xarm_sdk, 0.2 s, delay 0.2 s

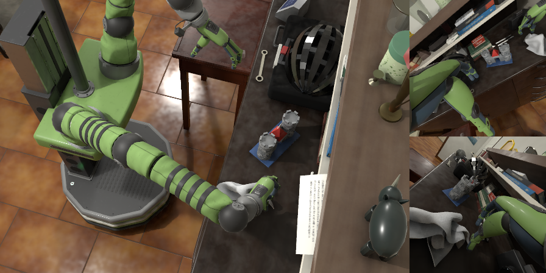R 803 -368 1253, 33 20 -92, 25 92 30, 30, tips 16 8 146, 15 71 143, 6 34 80. L 522 -16 1394, 0 0 -100, -100 0 0, 118, tips 15 27 141, 23 -110 144, 6 -110 144. Camera 739 -908 2548, -13 47 -88, 96 28 1
right.set_servo_cartesian([803.1, -368.1, 1253.4, 162.2, 14.8, 160.1])
right.set_gripper_position(215)
right.move_thumb(15.6, 7.9, 146.0)
right.move_index(15.2, 71.3, 143.3)
right.move_middle(6.1, 34.4, 80.2)
left.set_servo_cartesian([521.6, -15.7, 1393.9, 179.9, 0.1, -90.0])
left.set_gripper_position(850)
left.move_thumb(15.1, 27.5, 140.9)
left.move_index(23.2, -110.2, 143.8)
left.move_middle(6.1, -110.3, 143.7)

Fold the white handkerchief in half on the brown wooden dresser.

right.set_servo_cartesian([808.4, -340.4, 1219.6, 165.2, 15.3, 160.4])
right.set_gripper_position(206)
right.move_thumb(14.7, 9.3, 146.0)
right.move_index(15.3, 71.5, 143.4)
right.move_middle(6.2, 33.5, 81.0)
left.set_servo_cartesian([521.4, -15.8, 1394.0, 180.0, 0.1, -90.0])
